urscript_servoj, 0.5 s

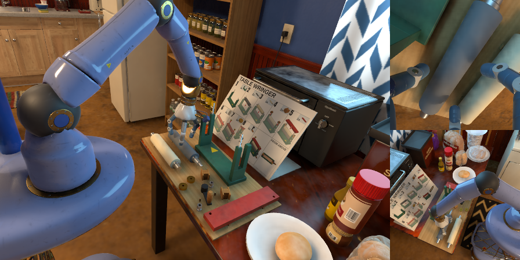R joints -20 48 8 95 -5 43 -153, 477 221 72, -12 0 -99, -99 -6 11, 78, tips 0 -47 147, 41 23 147, -41 23 147. Torso joints 558. Base. Camera 101 -522 606, 44 74 -51, 88 -46 9
servoj([-0.3559, 0.8413, 0.1440, 1.6577, -0.0853, 0.7548, -2.6756])
rq_move(114)
set_thumb([0.000, -0.047, 0.147])
set_index([0.041, 0.023, 0.147])
set_middle([-0.041, 0.023, 0.147])
set_torso([0.558])
set_base([0.000, 0.000, 0.0000])

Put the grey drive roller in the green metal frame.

servoj([-0.3575, 0.9288, 0.1403, 1.6628, -0.1050, 0.6625, -2.6641])
set_thumb([0.000, -0.048, 0.147])
set_index([0.040, 0.024, 0.147])
set_middle([-0.040, 0.024, 0.147])
